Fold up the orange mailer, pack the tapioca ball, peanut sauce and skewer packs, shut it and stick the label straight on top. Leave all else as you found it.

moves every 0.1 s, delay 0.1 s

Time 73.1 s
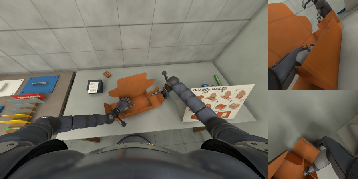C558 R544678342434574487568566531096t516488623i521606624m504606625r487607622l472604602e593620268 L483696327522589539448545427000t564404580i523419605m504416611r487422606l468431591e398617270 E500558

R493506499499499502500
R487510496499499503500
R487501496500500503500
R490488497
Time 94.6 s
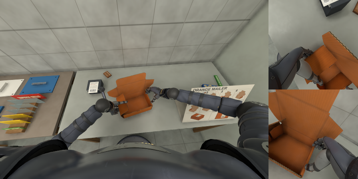C558 R528672335469594490462497592071t516503624i521589625m504588625r488589621l472591609e613595277 L476667317572557539562422501095t515505625i521396625m504394626r488401621l472401605e403628241 E500558

L501505502t500489500r500497500l500510503
L499507502501500501500t500488500i500497499l500510502
L497509503500499504500t500496500i500501500r500497501l500503500
L497509504499498508500t500494500i500506502m500503500r500502501l500489497e514507501
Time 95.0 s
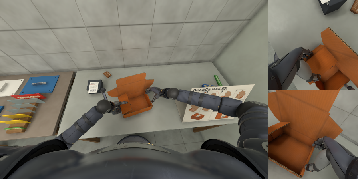C558 R528672335469594490462497592071t516503624i521589625m504588625r488589621l472591609e613595277 L476669317572557540562422499082t515491625i521396625m504394626r488400621l472413609e404628240 E500558

L498508504498497511500r500502500e524511501
L500507504497496514500t500494500i500504501m500505500r499500500l500493498e526510507
L501507505496495517500r499500500
L502506505496494517500i500503500m500503500r500501500l500501501
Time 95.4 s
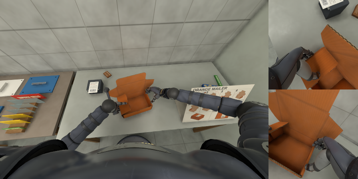C558 R528672335469594490462497592071t516503624i521589625m504589625r488589621l472591609e613595277 L475672319558570541576435505072t515487625i521402627m504398626r487401622l472402606e415632244 E500558

L504505505496494517500t500496500i500503500m500503500r500501500l500502501e537509512
L505505505495494518500t500495500i500503500m500503500e539507513
L505505505495494518500t500494499i500503500m500503500r500501500l500502501
Rt499504500 L504506506496494517500t500493499i500504500m500503500
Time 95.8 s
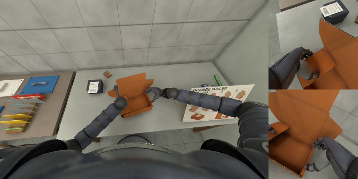C558 R528672335469594490462497592071t516503624i521589625m504589625r488589621l472591609e613595277 L476675320533585540589458516064t515483625i521405627m504402626r487402622l472405607e429635250 E500558

L504507506496495517500t501493499i500505500m500504500l500502501
Rt499503500 L503509507496495517500t501492499i500506500m500504500r500502500
L502510508496494517500t501492499i500507500m500504500l500503501e534498514
L502511508496494516500t500497500i500504500l500501500e540498505
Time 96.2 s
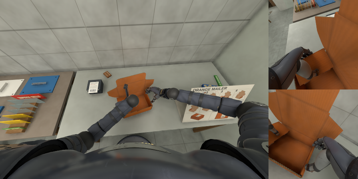C558 R528672335469595490462497592071t517503624i521589625m504589625r488589621l472591609e613595277 L476678322507593536595483526052t516476624i521411626m504406626r487404622l472407608e443634258 E500558

L502510508497495514500t500501500i500501499m500502499e536497502
L500509509500500510500t500501500i500500499m500503499r500501500l500504501e516496507
L498508511503505508500i500501499e497497512
L496508512503508507500t500498500m500502500l500505502e490496515
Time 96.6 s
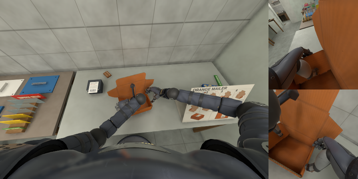C558 R527672335469594490462497592071t517503624i521589625m504589625r488589621l472591609e612595277 L475682326488593534596502529049t515475623i521414626m504409625r487405622l472409608e450633261 E500558

L496509512502509507500t500497500i500502500r500501500e490496515
L498508510501507506500m500502500e493496513
Rt499502501 L499506508500504504500i500502500l501501500e496497510
Lt500497499m500502500r500501500e499498506
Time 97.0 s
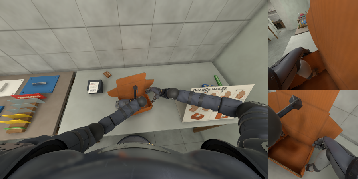C558 R528672336469595490462497592071t517503624i521589625m504589625r488589621l472591609e613595277 L474684329482591538598512518045t515474624i521416625m504411625r487406622l471411609e448631267 E500558

L500503504501500500500
L500503503501500500500t500497500i500501500m500502500l501501500
Lr500501500
L499503502i500501500
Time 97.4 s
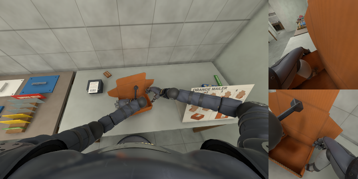C558 R528672336469595490462497592071t517503624i521589625m504589625r488589621l472591609e613595277 L474684330482590539598513516043t515473623i521417625m504413625r487407622l472411609e447631267 E500558

L498503502t501497499i500502500m500501500l500501500
L497502501m500501500r500501500
L498502501l500501500
Ll500501500
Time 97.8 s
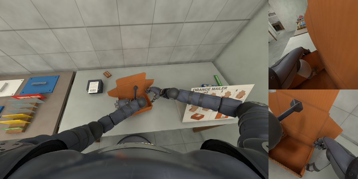C558 R528672335469594490462497592071t517503624i521589625m504588625r488589621l472591609e613595277 L473684329482590539598512516040t515472623i521418625m504414625r488408622l472412609e446631266 E500558

Lt500497500m500501500r500501500
Ll500501500
Li500501500r500501500l500502500
Lt500501500m500502500r500504500
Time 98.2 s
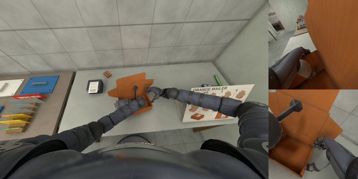C558 R528672335469594490462497592071t517503624i521589625m504588625r488589621l472591609e613595277 L473684329482590539598512517039t515471623i521419625m504415625r488408622l472414609e447631266 E500558

L500502501t500508501i500502500m500504500r500509500l500503500
Lt500513501i500503500m500506500r500511500l500503500
Lt500513501r500509500l500504500
Lt500510500
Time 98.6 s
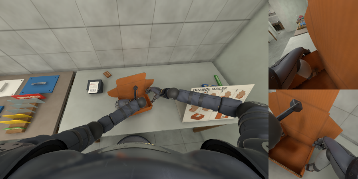C558 R528672335469594490462497592071t517503624i521589625m504588625r488589621l472591609e613595277 L473684329482590539598512517045t515480624i521420625m504420625r488418622l472417609e447631266 E500558

L501501502t499503500i501500500m500503500r500503500
Lm500511500r500510500
Lt499500500m500511500r500512500
Lt500494500i500504500m500499500r500503500l500502500
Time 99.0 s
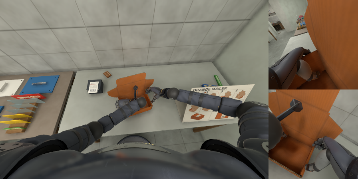C558 R528672335469595490462497592071t517503624i521589625m504588625r488589621l472591609e613595277 L473684330482590539598512517049t515486624i521420625m504424626r488426622l472419609e447631267 E500558

Lt501481497i499509499m500501498r500498500
Lt502469493i499515498m500504498l500503500
Lt502472492i499517497m500508497r500502499l500504500
Lt501480494i500521496m500514497r500505499l500505500
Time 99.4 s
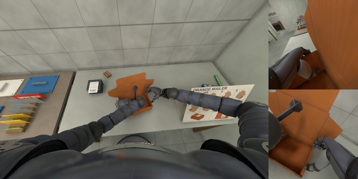C558 R528672335469595490462497592071t517503624i521589625m504588625r488589621l472591609e613595277 L473684330482590539598513517028t517467621i521423625m504425625r487426622l472422609e447631267 E500558

Lt500489497i500522495m500514497l500503500
L502501501i500522495m500514497l500503500
Lt500489497i499521495m501513497r500503500l500503500
Rt499503500 L503501501r500503500
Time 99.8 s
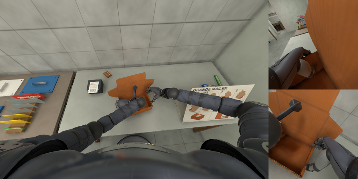C558 R528672336469595490462497592071t516502624i521589625m504588625r488589621l472591609e613595277 L473684330481590539598513517019t517463621i522427625m504430625r487430621l472426609e447631266 E500558

Lt500489496
Lm500511496r500503499l501502500
Lt499488495i499519495m500511496
Ll500502500
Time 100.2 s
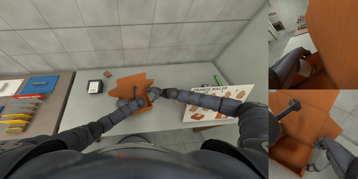C558 R528672335469595490462497592071t516502624i521589625m504588625r488589621l472591609e613595277 L472684330481590539598513517018t517463621i521429625m504431625r487433621l473429609e446631266 E500558

L504502501500501500500
L503504501500501501500
L502505501499501502500l500501500
L502506501499500502500t499489496l500502500
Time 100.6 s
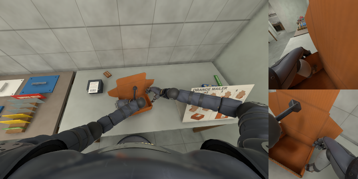C558 R528672336469595490462497592071t517503624i521589625m504589625r488589621l472591609e613595277 L472685330479590539597515517017t516463621i521430625m504432624r487434620l472430609e446631267 E500558

L501507501499500502500
L500508501500501503500
L501509500501503507500e504497505
L501509499502505512500t500487496i500519495m500510498r500501500l501501500e506495509
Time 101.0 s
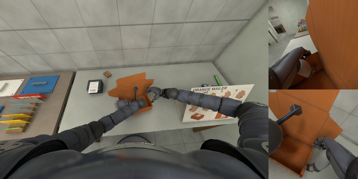C558 R528672336469595490462497592071t517503624i521589625m504589625r488589621l472591609e613595277 L471685330473587541596522516014t516462621i521432625m505435623r487435620l472432609e448630268 E500558

L500510500503507514500e508495510
L499511500503507514500e510495509
L498512501504506514500t502483493i499516496m500505499r500501500l500501500e514496505
L497513502506506514500
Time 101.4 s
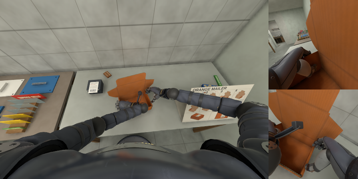C558 R528673336469595491462497592071t517503624i521589625m504589625r488589621l472591609e613595277 L470686330459580544590542508008t516460621i521434625m504439623r487436620l473433609e451628273 E500558

L497513502507505510500t502482492i500517495m500505499
L496513501508503506500i500518495m500506499r500501500l500501500
hold
L496512502i500518494
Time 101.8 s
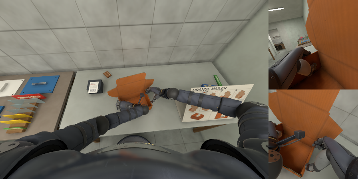C558 R528673336469595490462497592070t517504624i521589625m504589625r488589621l472591609e612595277 L470686330453576545587550506004t517456620i520434625m504440624r487437620l472434609e454627274 E500558

Lr500501500l501501500
Lt502485493
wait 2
L500507501504501497500t501492497i500509498m500502499e500506488
L502502501501499493500t499500500i500501500m500501500e498509483
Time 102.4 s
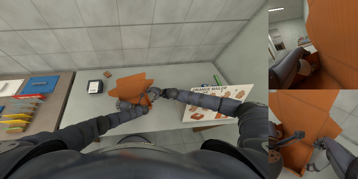C558 R528672336469595490462497592070t517504624i521589625m504589625r488589621l472591609e613595277 L470686330454577544587549506004t517456620i520434625m504440624r488438620l472435609e454628272 E500558

L501500501502499496500t499502500i500499500m500499500r500498500l500498500
R500510498 L501499501t499504500i500498499m500498499r500497500l500497500e501503492
R499502497502502498500 L502495501t500504500i500497499m500497499r500495500l500495500e502504489
R499494497503503496500 L501491500501501499500t499512502i500493500m500491500r500491501l500492500e500504487
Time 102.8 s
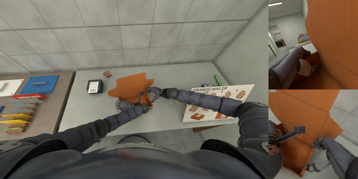C558 R528672335469595490462497592071t517503624i521589625m504589625r488589621l472591609e613595276 L471685329458580543590544507010t516458620i520430625m504437624r488435620l473433609e454630267 E500558

R501488497504503496500 L499490499500501494500t499519503i501488500m500487500r500489501l500489500e490505488
R503485496504503495500t499499500 L497490497500501490500t499519503i501488500m501487501e482505489
R504486496503503495500 L497490496499501487500t499513502i501496500m500493501e482506486
R504486496503502495500 L497490497498501487500t500507501i501504500m500499501e486506483
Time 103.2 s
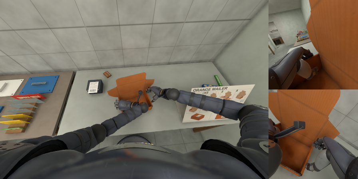C558 R529667333476597496466496594069t515505624i521589625m504589625r488589621l472591609e615596273 L471681328467584543594533506042t515477623i521418625m504423625r487424621l473422609e448633261 E500558

R506489496502502495500 L498488496497501489500e488505486
R508493495502502496500 L500485494495502491500i500504500
R508494495502501497500 L501485493494502492500t500501500
R507494495501501497500 L502484492494503492500e498503488
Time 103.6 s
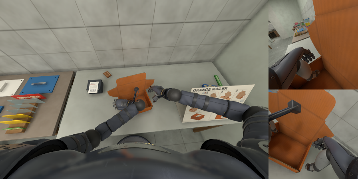C558 R532663331483598500469495595070t515504624i521589625m504589625r488589621l472591609e617594270 L471675325483591538598517502043t515482624i521423625m504424625r487424621l473422609e443634256 E500558

R505497497 L503478489491505491500e507505477
L503473487490506490500e514505472
L501482491494504493500e511502481
hold
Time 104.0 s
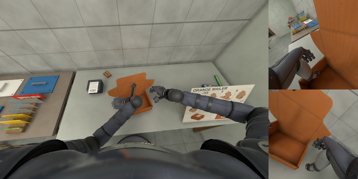C558 R534661331485599500469495595070t515504624i521589625m504589625r488589621l472591609e618594270 L473665320499596527600503493043t515482624i521424625m504424625r487424621l473422609e447636246 E500558

hold
L500501501
L500500500500500500500
hold
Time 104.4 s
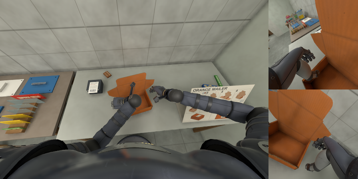C558 R534662330485599500469495595070t515504624i521589625m504589625r488589621l472591609e618594270 L472665320500597526600502493043t515482624i521424625m504424625r487424621l473422609e447636246 E500558

R503499493500500499500t500502500i500499500r500495500l500496501 L494496499499504501500t500509500i500492500m500491500r500491500l500491500
R510497483500500497500t500507500i500497500m500498500e511491491 L484489497498511502500t500518500i500483500m500483500r500483501l500484498
R517494472500499496500t500504500m500497500r500497500l500498500 L476483496498516502500t500524500i500476500m500479500r500479501l500480495
R521492464500499495500t500505500m500498500r500499500l499501499 L473481496497518502500t500520500i500481500m500478500r500480500l500483494
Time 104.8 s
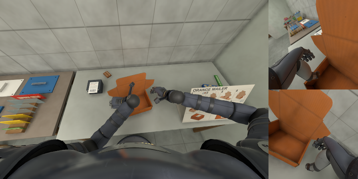C559 R537660325487599500469496595065t515508624i521587625m504588625r488585621l473585610e621590265 L468662319501597524598504482067t515494624i521412626m504412626r487412622l472409608e438636245 E500558

R524492459500499494500t500510500i500494500m500496500l499503499 L474480497497518502500t500514498
R526492458500498494500t500502500i500499500m500499500 L476480499497518502500t500507499i500495499r500491499l500495497e468496495
R524493462499499495500t500498500m500498500 L477481502497518503500i500497499
R520494469499499495500i500502500 L479481505498518503500
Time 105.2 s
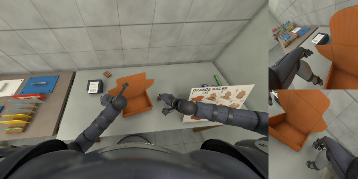C558 R548657308496600501467498594056t515514624i521583625m504585625r488585621l473583611e630581254 L457653318504598519589505455096t515512623i521396625m504394626r487394622l473398603e423635244 E500558

R513496479 L480481507498518502500
L481482508497518502500
L483482508497518502500
L484481509498518502500
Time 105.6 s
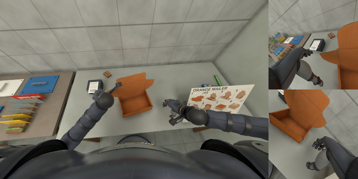C558 R553655301499600500466500594060t515510624i521585625m504584625r488585621l473583611e632577250 L448644321505599514573506432096t515512623i521394624m504394626r487393621l473399604e410630246 E500558

R500500500 L485481510498519502500e469484508
L485481509497519502500e470482509
L486481509497518502500e473482508
L487481509498518502500e474482508
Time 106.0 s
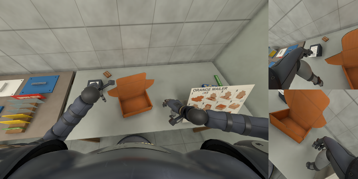C558 R552655300499600500466500594060t515510624i521585625m504584625r488585621l473583611e632577250 L442636325505600508550505414096t515512623i521394624m504394626r487393621l473399604e397623250 E500558

L487480509498518502500
L488479509498518501500
L488479508498518501500
L488479506497518502500
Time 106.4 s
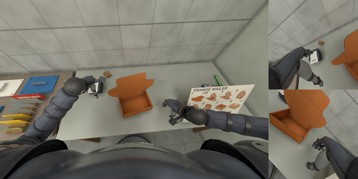C558 R552655300499600500466500594060t515510624i521585625m504584625r488585621l473583611e632577250 L436627329504600504524503403096t515512623i521394624m504394626r487393621l473399604e386614253 E500558

L489479506497519502500
L489479506498519502500
L489479506498518502500
L490479505498518502500
